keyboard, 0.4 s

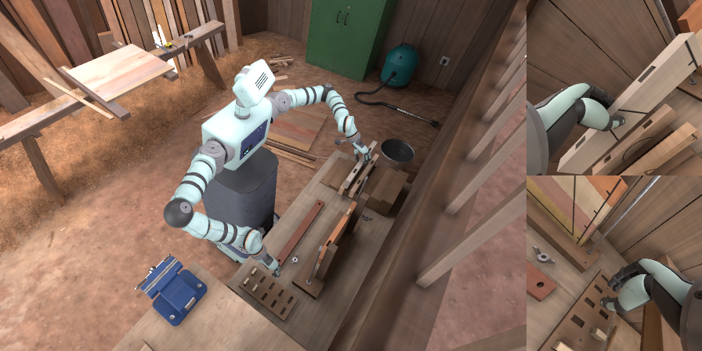R 35 1146 449, 0 100 0, 80 0 -60, 21, tips 13 22 104, 17 56 105, 4 57 105. L 469 1036 944, 10 99 -7, -79 12 59, 17, tips 13 -33 104, 17 -63 106, 2 -63 106. Base. Camera 1286, 0 77 64, 100 0 0

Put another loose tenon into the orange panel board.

R> a53 f47 s32 L> x15
